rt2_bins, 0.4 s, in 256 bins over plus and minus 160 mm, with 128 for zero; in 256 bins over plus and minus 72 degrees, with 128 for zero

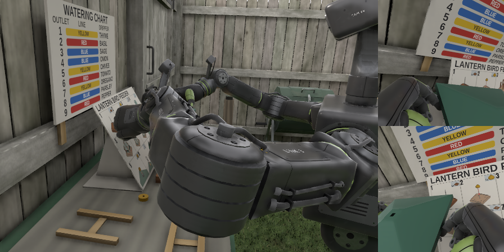R 516 -41 1069, -20 80 -57, 96 27 3, 28, tips 15 17 124, 15 76 126, 6 43 74, -10 40 66, -21 39 60. L 516 150 1067, 29 -79 -54, -94 -33 -2, 28, tips 15 -17 124, 15 -76 125, 6 -44 75, -10 -40 66, -21 -39 60. Base. Camera 76 751 1271, 43 -87 -26, -89 -45 4

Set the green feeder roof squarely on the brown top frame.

0 126 74 124 128 128 131 182 128 128 128 128 128 128 128 128 128 128 128 128 128 128 128 123 74 124 128 128 131 181 128 127 128 128 128 128 128 128 128 128 128 128 128 128 128 128 128 128
